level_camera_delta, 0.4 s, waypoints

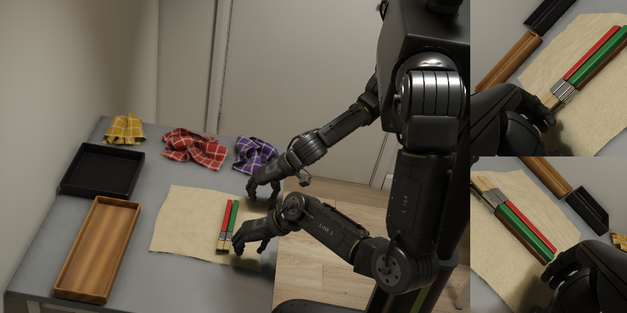R 188 1073 1149, 0 100 0, -100 0 5, 30, tips 13 18 104, 18 61 106, 3 60 105, -11 61 103, -23 63 92. L 153 1070 968, 0 100 0, 98 0 -21, 30, tips 13 -18 105, 17 -60 105, 3 -61 105, -10 -61 102, -23 -63 92. Base. Camera 1111, 7 63 77, 99 -11 0

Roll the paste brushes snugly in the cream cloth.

R499520495500502500499t500500500i500500500m500501500r500501500l500500500 L506522495500500500501t500501500i500500500m500499500r500500500l500500500 B500500500
